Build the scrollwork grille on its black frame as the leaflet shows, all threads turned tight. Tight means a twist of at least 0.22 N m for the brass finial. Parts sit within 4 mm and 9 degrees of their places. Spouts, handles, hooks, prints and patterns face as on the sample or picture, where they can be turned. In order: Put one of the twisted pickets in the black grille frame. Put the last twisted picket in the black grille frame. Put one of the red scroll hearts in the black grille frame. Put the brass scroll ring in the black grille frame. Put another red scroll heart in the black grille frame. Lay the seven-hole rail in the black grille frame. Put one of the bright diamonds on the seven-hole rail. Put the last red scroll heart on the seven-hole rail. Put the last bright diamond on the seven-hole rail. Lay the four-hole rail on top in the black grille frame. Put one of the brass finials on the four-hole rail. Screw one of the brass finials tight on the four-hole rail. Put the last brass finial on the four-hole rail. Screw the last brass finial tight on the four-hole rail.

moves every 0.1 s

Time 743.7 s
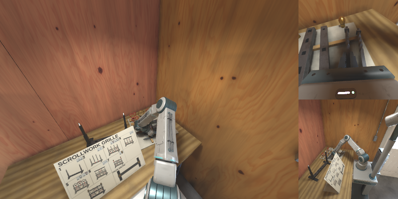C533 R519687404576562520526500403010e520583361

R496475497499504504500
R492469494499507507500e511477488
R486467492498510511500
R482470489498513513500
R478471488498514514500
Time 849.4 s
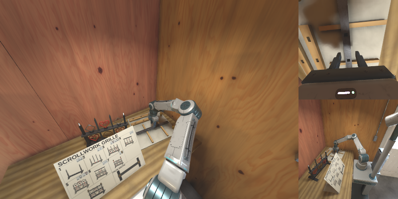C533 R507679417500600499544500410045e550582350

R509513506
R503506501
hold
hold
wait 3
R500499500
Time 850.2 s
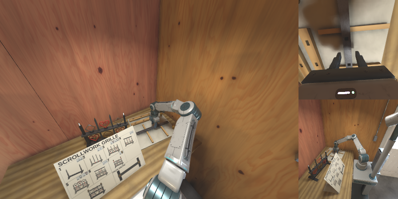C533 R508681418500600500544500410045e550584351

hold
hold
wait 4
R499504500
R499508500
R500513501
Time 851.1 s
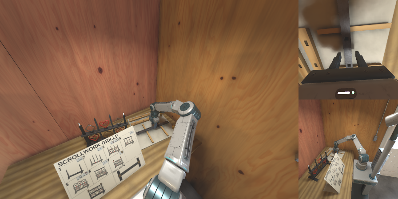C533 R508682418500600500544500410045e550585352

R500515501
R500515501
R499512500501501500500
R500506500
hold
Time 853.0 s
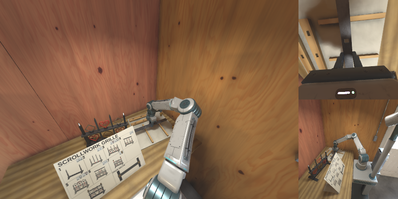C533 R499673412500600501542500409027e548577349

R461464472499501501500
R461465473499501501500e485475492
R461465473e484477492
R460465473500501500500e482477492
R459464475
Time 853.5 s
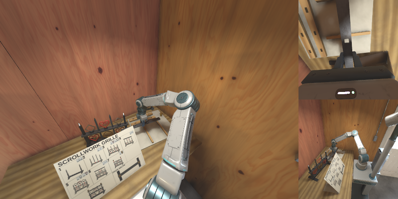C533 R480657399500600500540500409027e540564344

R460464477499501500500
R459464478499501501500
R459464479
R458463481500501500500
R457463483500501500500e475489497
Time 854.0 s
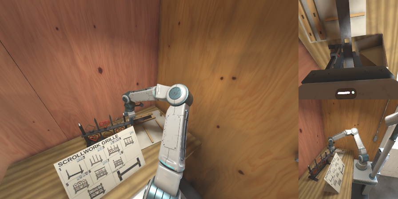C533 R461642389499600500539500408027e528554340

R456463486500502500500
R456464488
R456464490500501501500
R456467493
R460473495500501501500
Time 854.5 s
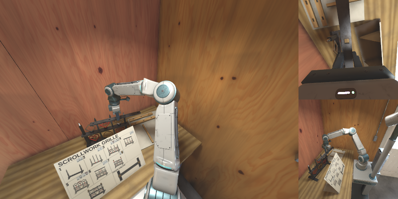C533 R437623383499600500536500407027e513550340

R470485498
R482497499
R493501500
R498499500
hold
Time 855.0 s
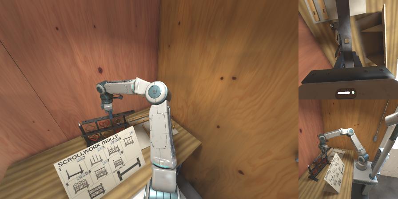C533 R428620382498600499535500406027e506552341

hold
hold
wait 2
R501498500
hold
hold
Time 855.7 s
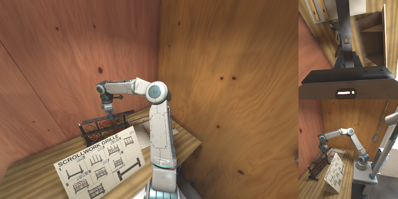C533 R428620382498600500535500407027e506552341

R501497499
hold
hold
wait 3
R495498501
R488499503
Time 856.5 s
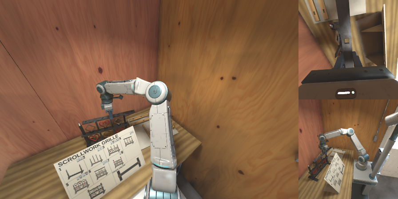C533 R427620382498600500535500406027e506552342

R478501506e481513511
R472502509
R469502510500500500500
R469501509501500500500
R475501506
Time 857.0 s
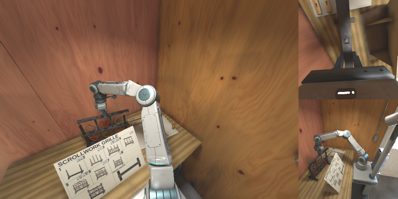C533 R414622386499600500535500406027e493559347

R482500504501500500500
R492502503
R498503501
R501505500
R501505499
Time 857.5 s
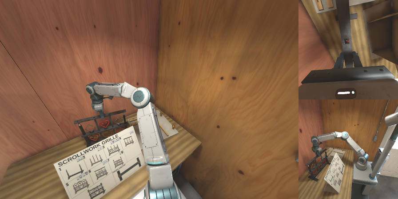C533 R409624388499600501535501406027e489562348

R500505500
R500505499
R500504499
R501504499
R501504500
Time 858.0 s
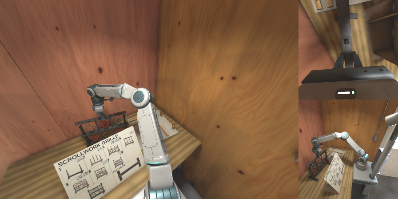C533 R409628388499600501535501406027e489563349

R501504500
R500502499
hold
hold
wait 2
R501500500
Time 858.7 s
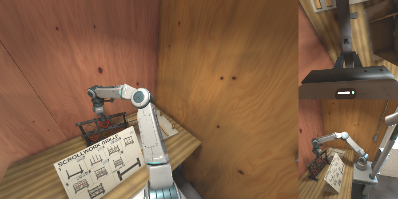C533 R409630388499600500535501406027e489563349

R501503500
R501506500
R500505500
hold
hold
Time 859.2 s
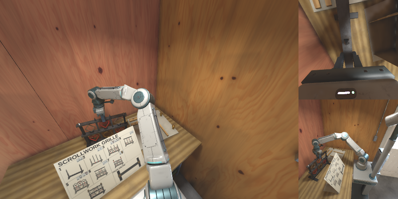C533 R409632388499600501535501406027e488564350

R500503499499500500519
hold
R500502500
hold
R501499500
R500494500e502501501
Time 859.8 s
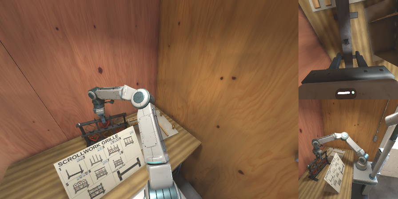C533 R409633388499600500535500406046e488564350

R500486500
R500473500
R503462501
R514457502501502500500
R527462505500504500500
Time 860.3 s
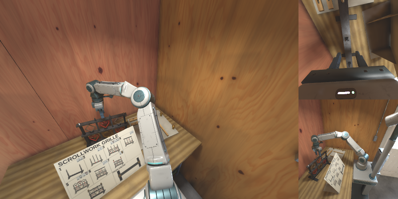C533 R411619388499600500535501406046e490560347

R542477508500507500500e532484492
R550494509500508500500e539487494
R555505510500508499500e543487493
R555506509499508499504e540487490
R555506509499508500500e538489489
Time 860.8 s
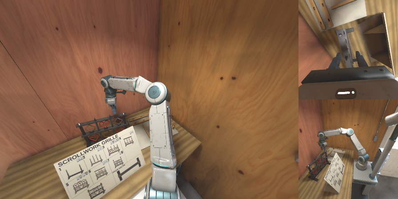C533 R435615392500600500522501403050e508552342

R555507509500508500500e537491488
R555506509500508500500e535492487
R554506509500508500500e532494487
R551506509499508499500e528496488
R545505508500507499503
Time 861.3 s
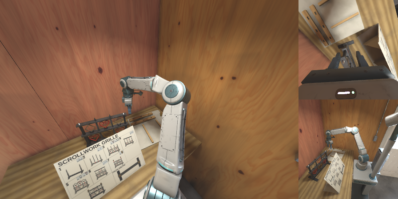C533 R462618397500600500509500400050e525549336

R533504506500505500500
R521502504500503500500
R510501502
hold
hold
